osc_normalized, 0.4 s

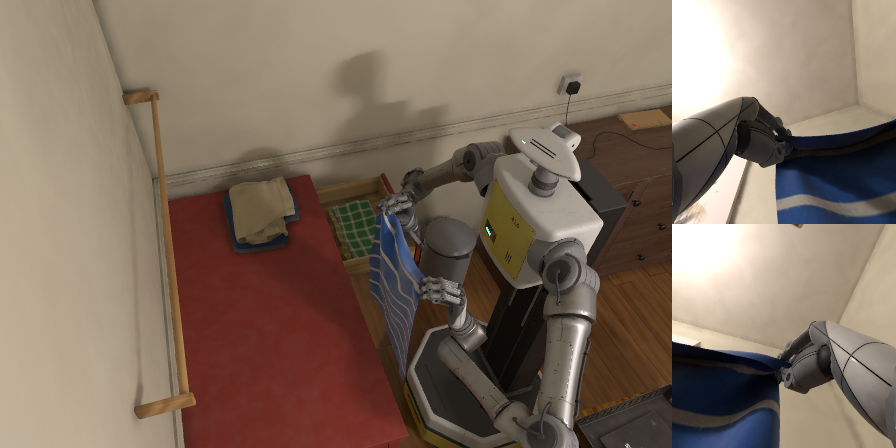R 439 -124 1238, 86 33 40, -37 -14 92, 0, tips 19 51 131, 27 59 136, 6 56 134, -11 52 132. L 441 148 1247, 86 -31 40, 37 -13 -92, 0, tips 19 -54 131, 27 -60 136, 5 -58 136, -11 -52 131. Base. Camera 876 829 2328, -20 -65 -74, -96 29 0

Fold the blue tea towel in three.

[0.250, -0.018, 0.001, -0.014, 0.048, -0.026, 1.00, 0.000, 0.000, 0.000, 0.000, 0.000, 0.000, 0.000, 0.000, 0.000, 0.000, 0.000, 0.000, 0.247, 0.003, -0.003, 0.020, 0.055, -0.003, 1.00, 0.000, 0.000, 0.000, 0.000, 0.000, 0.000, 0.000, 0.000, 0.000, 0.000, 0.000, 0.000, 0.000, 0.000, 0.000]
